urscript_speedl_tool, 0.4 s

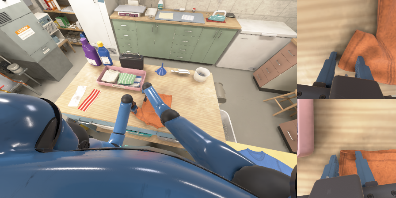R -6 783 561, 2 90 43, 100 0 -3, 35. L -131 787 365, 5 100 8, 87 0 -49, 39. Base. Camera 803, 0 85 53, 100 0 0

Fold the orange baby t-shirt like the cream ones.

speedl(in_tool([-0.004, 0.000, 0.006, 0.00, 0.00, 0.00]), a=5) # right
rq_move(160) # right
speedl(in_tool([-0.001, 0.000, 0.007, 0.00, 0.00, 0.00]), a=5) # left
rq_move(149) # left
set_base([0.000, 0.000, 0.000])
